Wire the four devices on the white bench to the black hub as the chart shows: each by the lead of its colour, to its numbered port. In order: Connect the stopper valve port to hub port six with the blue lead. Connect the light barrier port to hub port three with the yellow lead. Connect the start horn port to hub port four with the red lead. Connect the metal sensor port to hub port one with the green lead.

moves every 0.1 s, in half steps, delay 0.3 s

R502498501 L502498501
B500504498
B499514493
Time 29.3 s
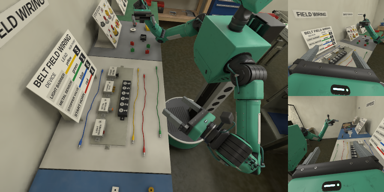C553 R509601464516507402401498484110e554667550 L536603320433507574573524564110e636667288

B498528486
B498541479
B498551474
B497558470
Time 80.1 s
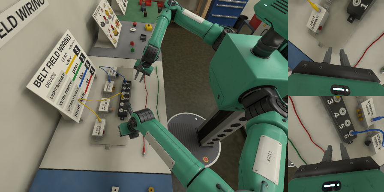C553 R503669412471595491408475532026e551593499 L490670316466594507589530535026e565595242

R516498535535488488500 L535496484465514486500
R516496535535488488500 L535496484466514487500
R517496533535490488500 L533494483466512487500
R517494533535490490500 L533494483465512486500
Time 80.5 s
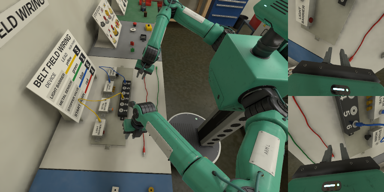C553 R507669420480597515404477515026e548586492 L498670312476596483595527516026e560589248

R516494535535488490500 L533494483465514486500
R518494535535488488500 L533494483465514486500e475476536
R517494533535488488500 L533492483466514487500
R515494532535488490500 L533492483466514487500
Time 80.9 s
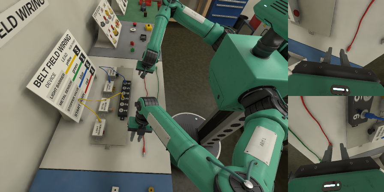C553 R510669427485591538401483502026e545582485 L505669308482590461598519500026e555585254

R515494532533488490500 L530494485466512487500
R514492528528490490500 L525494487470510488500
R510494522523492493500 L521494492477510492500
R508496515516494495500 L516494495485506495500
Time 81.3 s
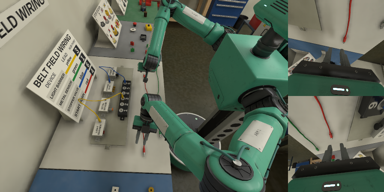C553 R513668434488580559401493490026e543580478 L511668304485580442599508486026e551581261

L509496497491502497500
R503498503503500499500
hold
hold
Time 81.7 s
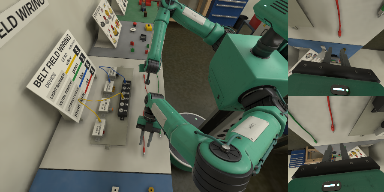C553 R515667438489571569401500484026e542579475 L515667303485572432598501480026e549580264

hold
hold
R502510501 L503508499
R502522501499498502500 L503522497
R501542503499496502500 L503542492500498500500
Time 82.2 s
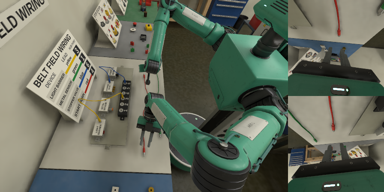C553 R515667438489571570401501484026e542580475 L515667302486570430598500480026e548580265

R501556504500496500500 L503556492500496500500
R501558504500496500500e487530483 L503556492500496500500
R501546503e490524486 L503546497
R504534501e492526493 L503534499502498501500
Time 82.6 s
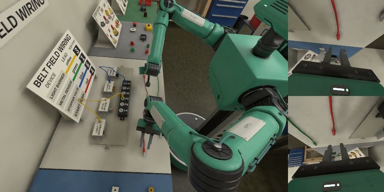C553 R515676439488571570402500482026e540585474 L515676301487570430598500481026e546585266

R502526501 L504526499
R502518501 L502518501500500500500
R502510501 L502512501
R502504501
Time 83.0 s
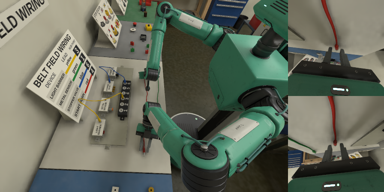C553 R515683439487571570402500481026e538588472 L515683300488571430598500483026e545590267

hold
hold
R502498501500500500474 L502500501500500500474
R502496501 L502498501
hold
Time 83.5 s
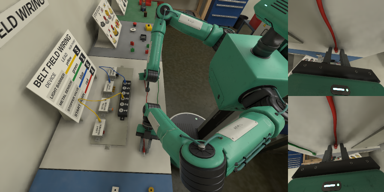C553 R515685439487571570402500481026e538590471 L515685300488570430598500483026e544591267

hold
hold
hold
hold
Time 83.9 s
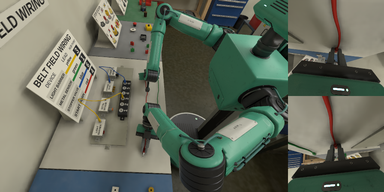C553 R515685439487571570402500481011e538590471 L515685301488570430598499483010e544591267

R501492498 L501488503
R501482496 L502478507
R501470492 L501466515503496503500
R501462490497504501500 L503460522505492504500e501476509
R496462492493508502500 L501462528506484506500e498480512
R492466497488512504500 L499468534510476509500
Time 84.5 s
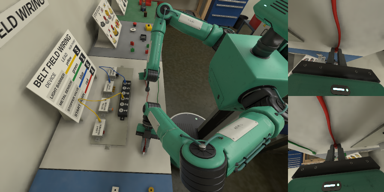C553 R514684439487571570402500481011e538589471 L515683301488570430598500483011e544590267

R489474503485518506500 L497478535511472512500
R487484506483520507500 L497484535512468514500
R486488510480522508500 L499488535514468515500
R486488510480522508500 L499488535514468515500
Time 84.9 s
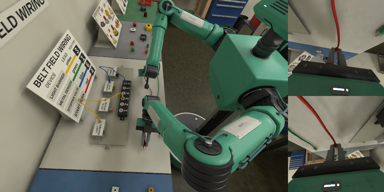C553 R513675437489574566401497488011e540585475 L515675307493574433600506497011e544586269

R486488510480522508500 L499488535514468515500
R487488508480522508500 L499488535514466515500
R485488508481520506500 L497490535514466515500
R485486508481520506500 L497490535514468515500
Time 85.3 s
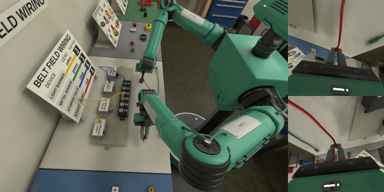C553 R510673439495582556401491505011e544585484 L514673315500580440596516521011e544587270

R484486510480522508500e516498528 L497488535516468516500
R485486508480522508500 L499488535515468518500
R485486508482522509500 L497488535514468515500
R485488508482522509500 L496488537514468515500
